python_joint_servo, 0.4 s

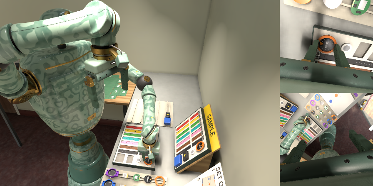R joints 142 22 -117 73 -89 122 -173, 464 -158 582, 3 0 -100, -10 -99 0, 110. L joints 67 10 -97 64 95 -81 15, 476 59 42, 0 0 -100, -92 -40 0, 40. Torso joints 472. Base. Camera 790 -491 885, -46 70 -55, 83 55 -1
right.servo_j([2.477, 0.387, -2.044, 1.272, -1.555, 2.127, -3.016])
right.gripper.move(0.110)
left.servo_j([1.161, 0.182, -1.701, 1.112, 1.653, -1.421, 0.269])
left.gripper.move(0.040)
torso.move(0.472)
base.move(0.000, 0.000, 0.000)

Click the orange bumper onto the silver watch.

right.servo_j([2.476, 0.386, -2.045, 1.270, -1.555, 2.128, -3.017])
left.servo_j([1.166, 0.184, -1.698, 1.118, 1.659, -1.427, 0.273])
left.gripper.move(0.058)
